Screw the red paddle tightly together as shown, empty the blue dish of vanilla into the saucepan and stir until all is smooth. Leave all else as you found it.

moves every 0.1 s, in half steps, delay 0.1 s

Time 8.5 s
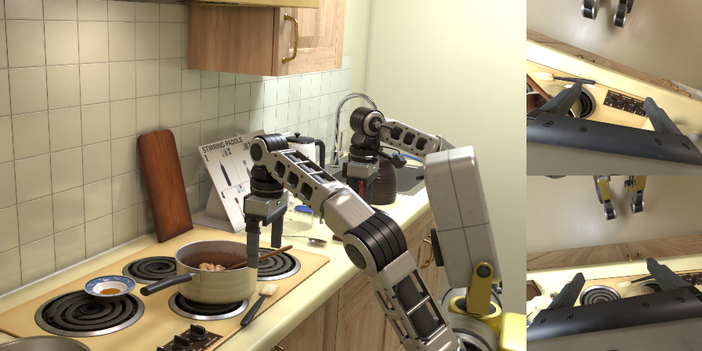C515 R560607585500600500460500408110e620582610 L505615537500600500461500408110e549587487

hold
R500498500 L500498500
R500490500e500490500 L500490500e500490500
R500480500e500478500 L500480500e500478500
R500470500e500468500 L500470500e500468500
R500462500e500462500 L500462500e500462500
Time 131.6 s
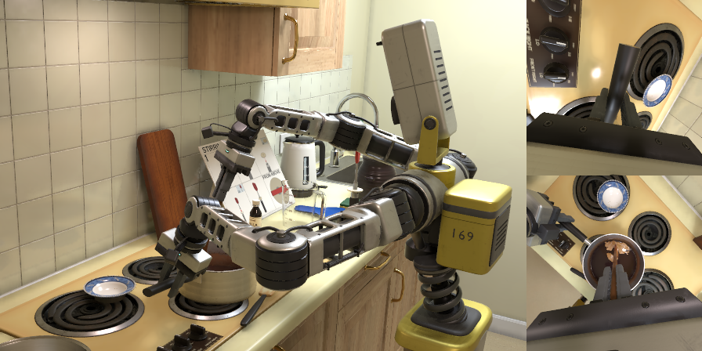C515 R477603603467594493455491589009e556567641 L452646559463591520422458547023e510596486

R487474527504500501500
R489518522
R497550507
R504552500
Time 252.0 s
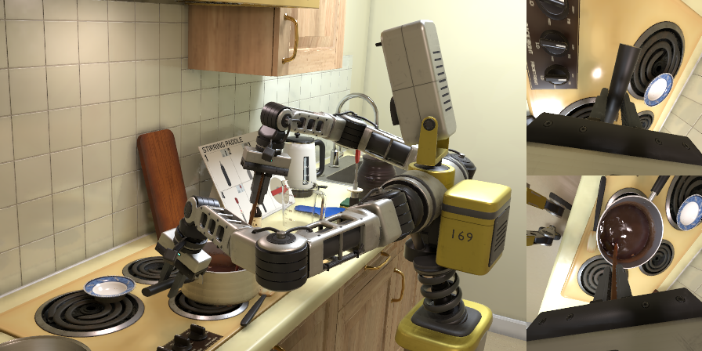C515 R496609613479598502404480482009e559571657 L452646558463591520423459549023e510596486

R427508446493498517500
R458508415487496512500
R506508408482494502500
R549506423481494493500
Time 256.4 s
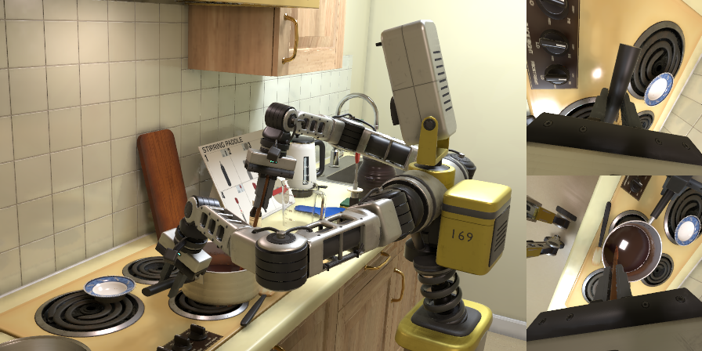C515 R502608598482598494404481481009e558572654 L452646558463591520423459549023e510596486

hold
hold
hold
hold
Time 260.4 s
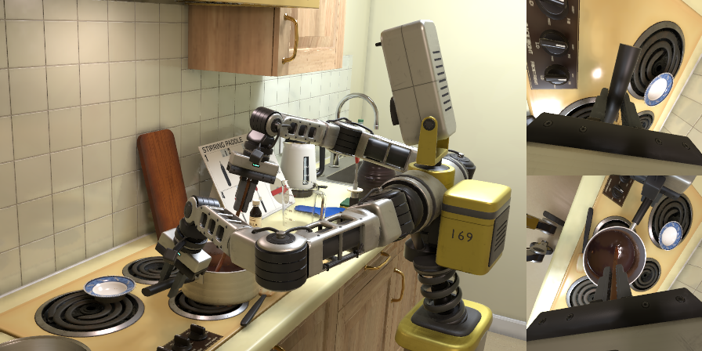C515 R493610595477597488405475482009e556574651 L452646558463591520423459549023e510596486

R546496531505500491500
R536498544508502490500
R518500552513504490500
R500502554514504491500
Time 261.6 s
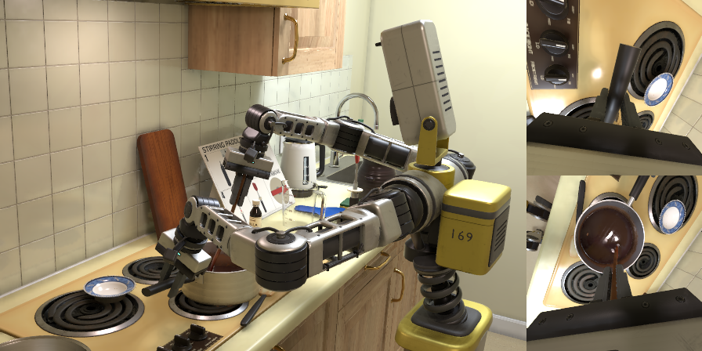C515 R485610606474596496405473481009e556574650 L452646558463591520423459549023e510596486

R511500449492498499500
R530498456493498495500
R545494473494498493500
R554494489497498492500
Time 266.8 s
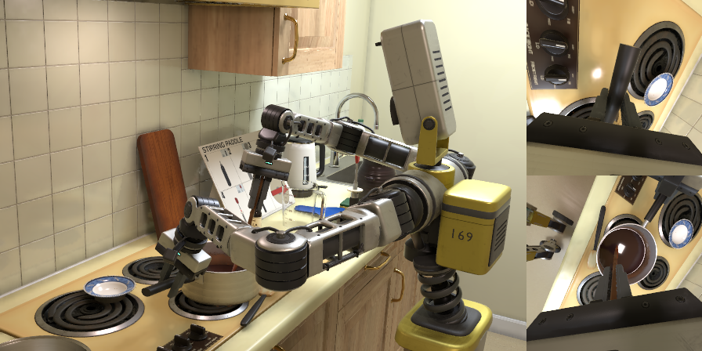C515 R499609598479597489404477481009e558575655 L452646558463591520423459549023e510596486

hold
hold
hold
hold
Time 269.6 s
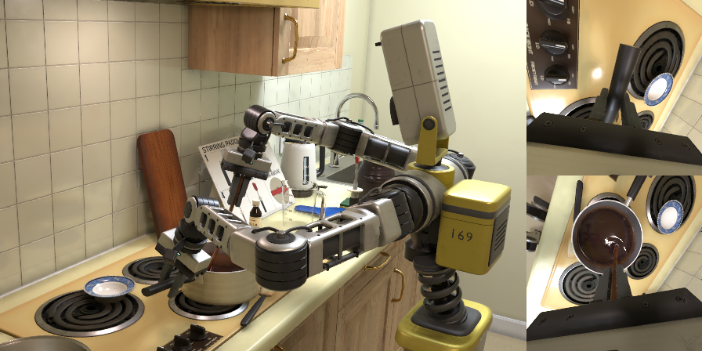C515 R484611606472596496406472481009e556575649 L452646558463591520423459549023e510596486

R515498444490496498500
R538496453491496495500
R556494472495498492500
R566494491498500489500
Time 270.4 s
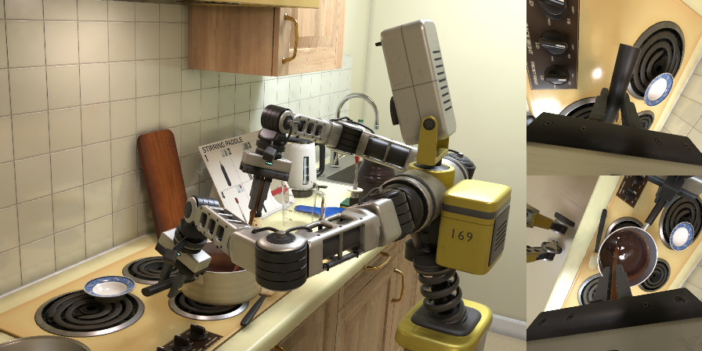C515 R501609598480597489404478481009e559575658 L452646558463591520423459549023e510596486

R502504565516504491500
R480508561519504495500
R458514548517504500500
R440514532512502507500
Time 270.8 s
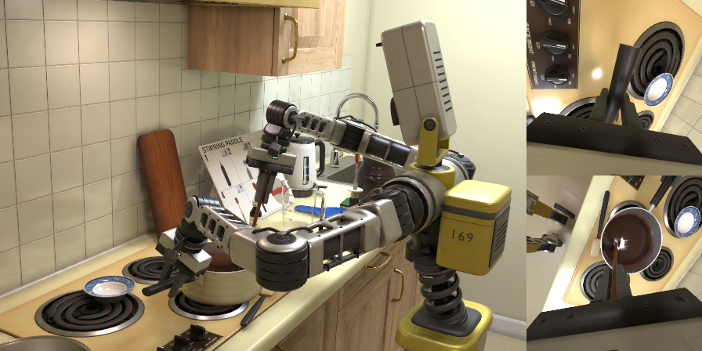C515 R501608609481598495404480481009e560574660 L452646558463591519423459549023e510597486

R429514511506502511500
R425512488500502515500
R434512466497500514500
R452510451492498510500
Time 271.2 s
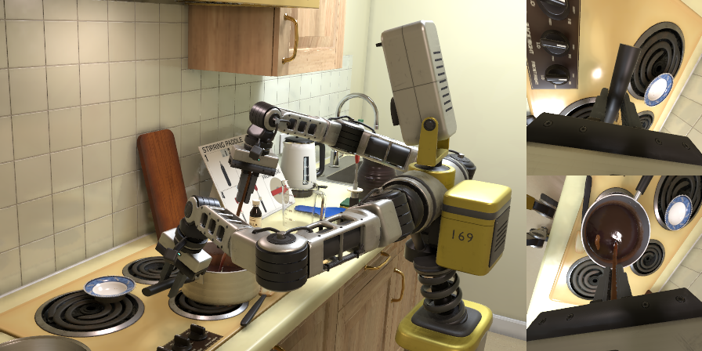C515 R487610610474597498405474482009e557575652 L452646558463591520423459549023e510597486

R479502443490496505500
R504500441489496502500
R529498449491498496500
R548496461495498492500
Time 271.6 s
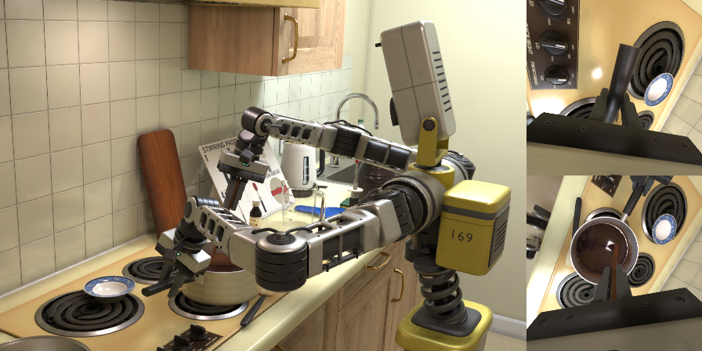C515 R485611598472596490406471482009e555576647 L452646558463591520423459549023e510597486

R561494481497498490500
R566494500498498489500
R562494522502500488500
R551496539507502488500
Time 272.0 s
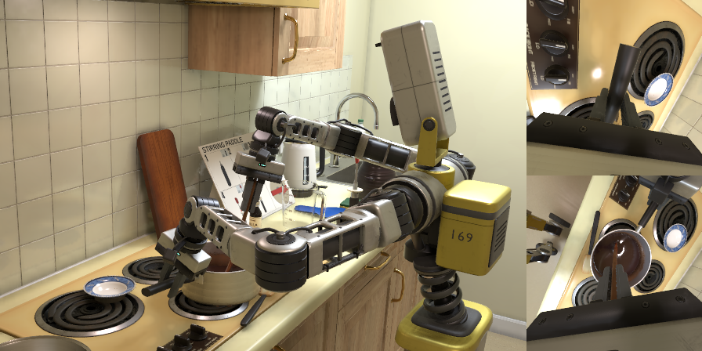C515 R498609595479597488404477481009e557575654 L452646558463591520423459549023e510597486

R531496553509502493500
R512498558510502497500
R488502558512502502500
R465504551513502505500
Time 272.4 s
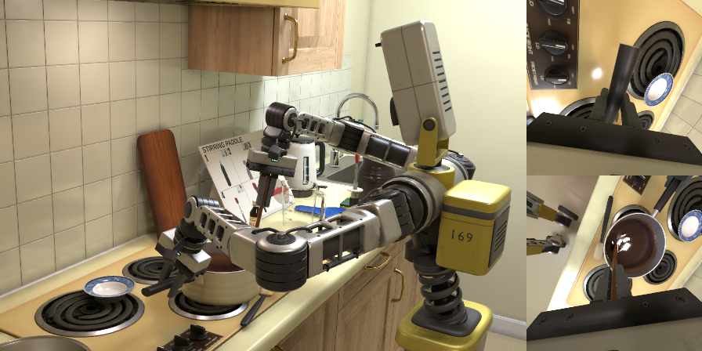C515 R503609606483598494403482481009e560574660 L452646558463591520423459549023e510597486

R445506536509502510500
R433510519506502513500
R426514497502502516500
R426516475497500518500
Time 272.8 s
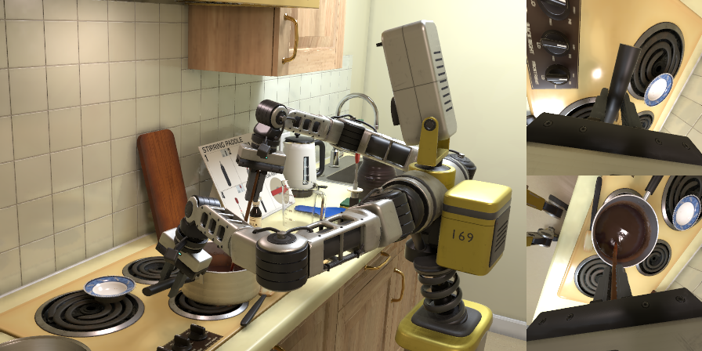C515 R493608612479598498404480482009e558574655 L452645558463591519423459549023e510597486

R440516455493498517500
R458514443489496513500
R482512437486496508500
R507510438487496501500
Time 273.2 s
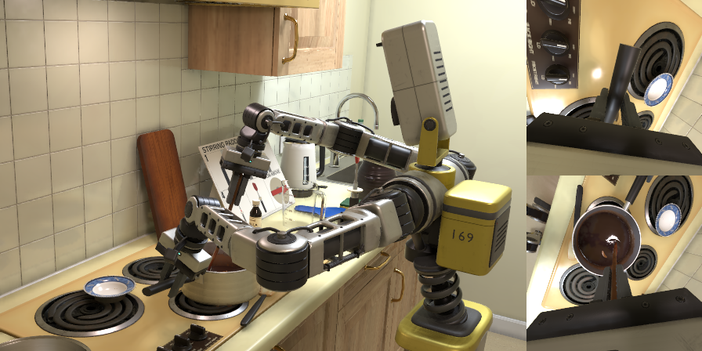C515 R484609603472596495406472482009e555575647 L452646558463591520423458549023e510597486

R536502452490496494500
R555494468493498491500
R566494491497500490500
R567494511502500488500
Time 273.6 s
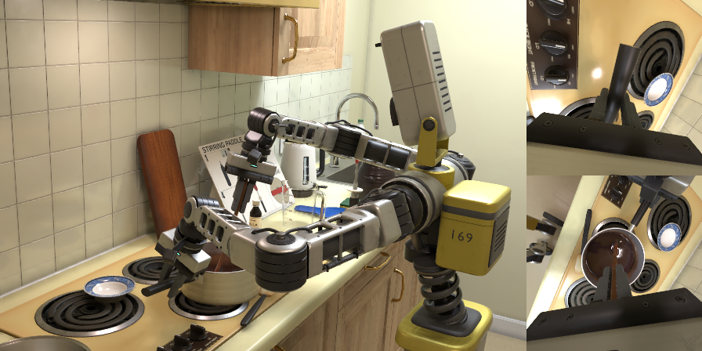C515 R492610594476596488405474482009e556575650 L452646558463591520423459549023e510597486

R557496531505500487500
R545496545508500490500e514502540
R523498556510502495500
R501500558511502498500
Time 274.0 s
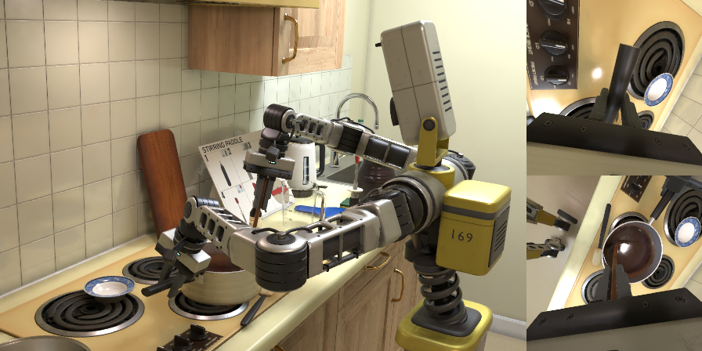C515 R503609602483598492404482481009e559575659 L452646558463591520423459549023e510596486

R475502553510502502500
R455502543508502507500
R441504524504502512500
R434506504501500513500
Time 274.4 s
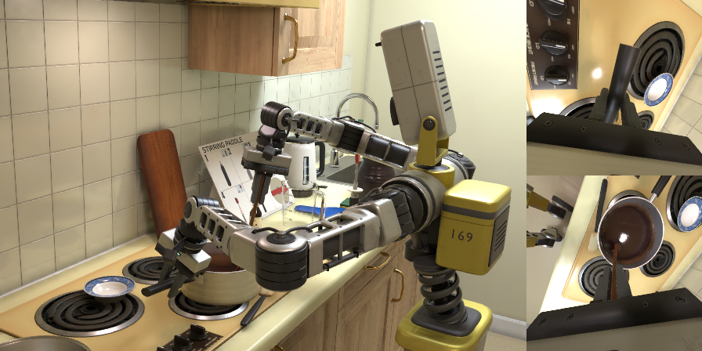C515 R497609612480598499404480481009e559575659 L452646558463591520423459549023e510596486

R434506483497500514500
R438506465494500515500
R452506451492498516500
R469506441488496515500
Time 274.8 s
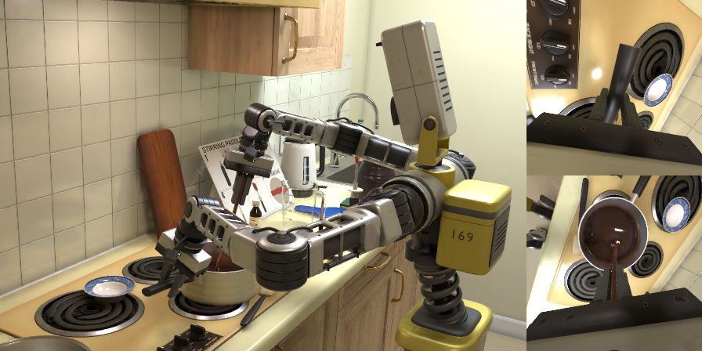C515 R486610608477597498404477482009e555574648 L452645558463591519423458548023e510596486

R492510437486496509500
R517512440484496502500
R545506455486494492500
R561504475490496487500
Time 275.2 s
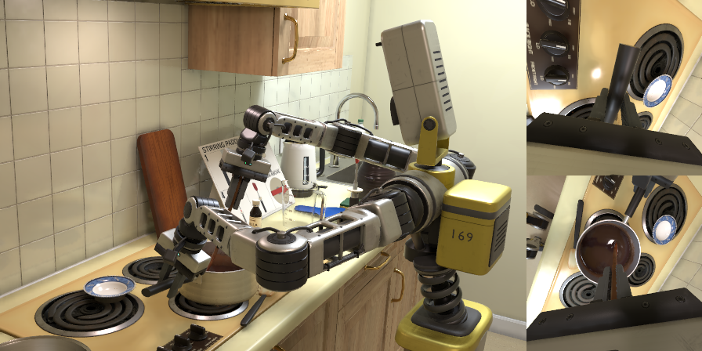C515 R487609596472596492406471482009e555575647 L451646558463591520423458548023e510596486

R563500503497498486500
R554496521502500490500
R533496519
hold
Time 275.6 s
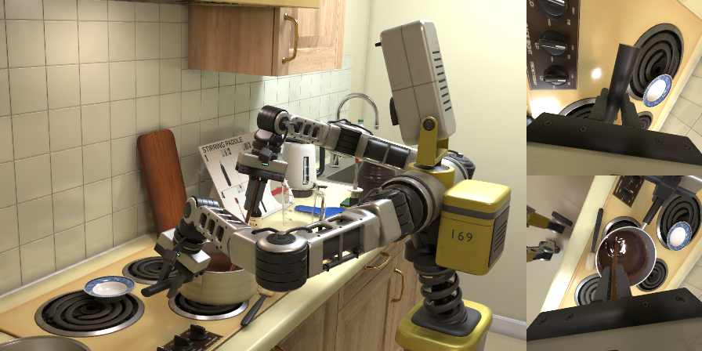C515 R498609597480597489404478481009e557576654 L451646558463591520423458548023e510596486

R502500501501500498500
hold
hold
hold
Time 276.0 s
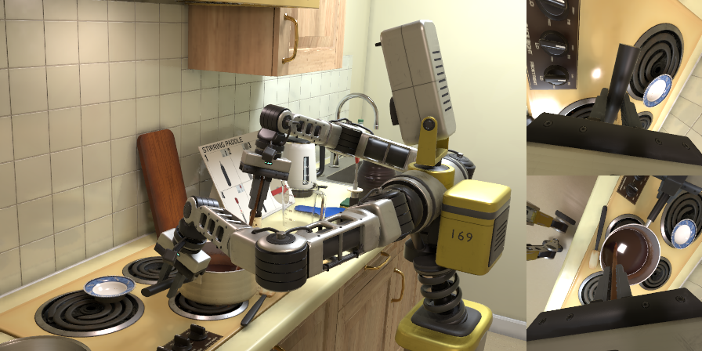C515 R499609597481598490404479481009e557576654 L451646558463591520423458548023e510596486

hold
hold
hold
hold
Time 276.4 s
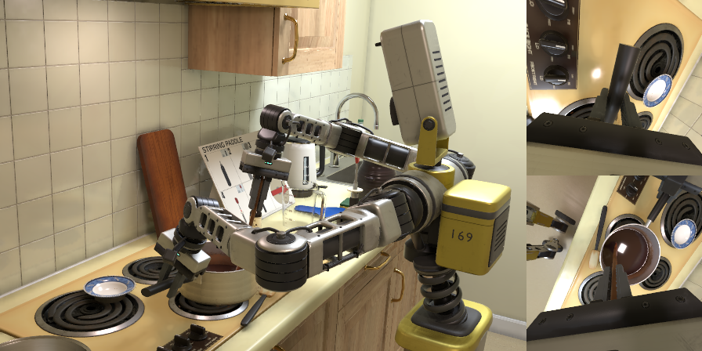C515 R499609597481598490404479481009e557576654 L451646558463591520423458548023e510596486

hold
hold
hold
hold
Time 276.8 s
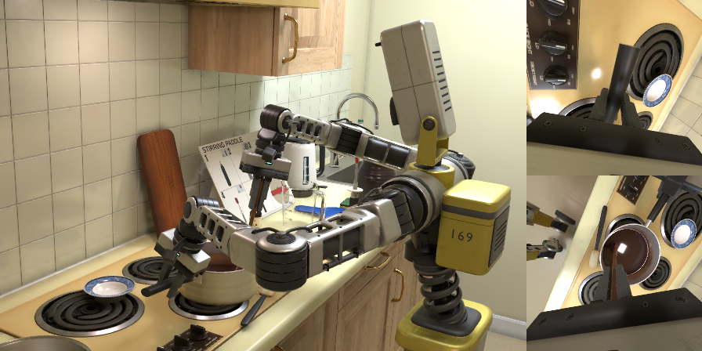C515 R499609597481598490404479481009e557576654 L451646558463591520423458548023e510596486

hold
hold
hold
hold
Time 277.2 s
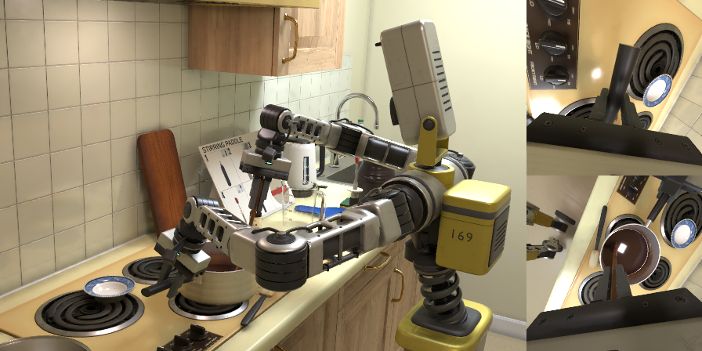C515 R499609597481598490404479481009e557576654 L451646558463591520423458548023e510596486

hold
hold
hold
hold
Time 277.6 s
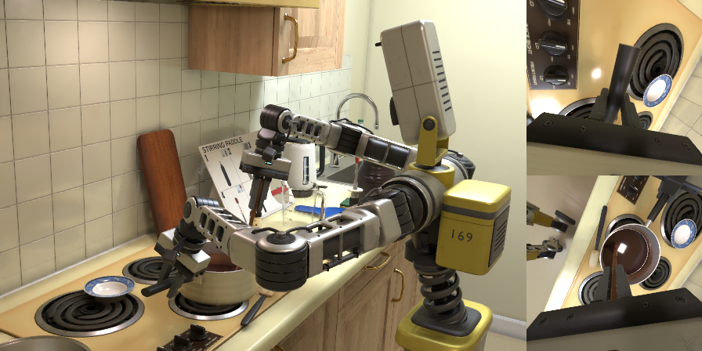C515 R499609597481598490404479481009e557576654 L451646558463591520423458548023e510596486

hold
hold
hold
hold
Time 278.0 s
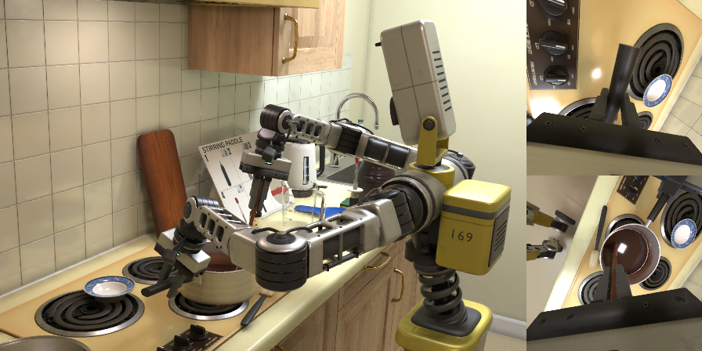C515 R499609597481598490404479481009e557576654 L451646558463591520423458548023e510596486

hold
hold
R514498525503500497500
R525498551507502494500
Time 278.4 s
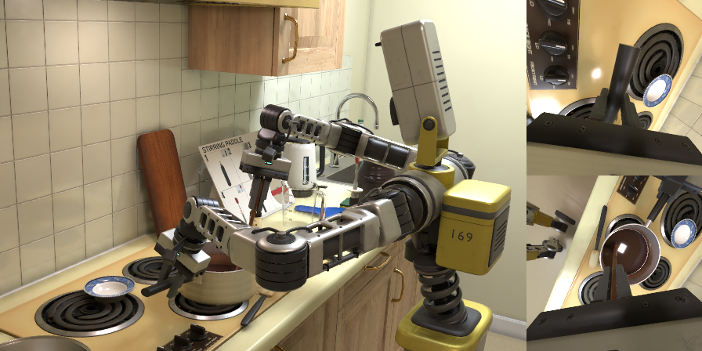C515 R499609598481598490404479481009e557575655 L451646558463591520423458548023e510596486

R510498562508502497500
R485500554508502501500
R460502542509502505500
R444504528505502508500
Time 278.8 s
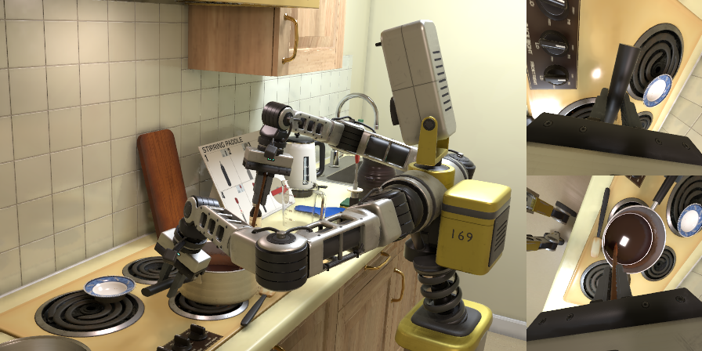C515 R499609610482598496404482481009e559575659 L451646558463591520423458548023e510596486

R438506506502500511500
R436506488499500513500
R443506469496498511500
R455504455492498510500
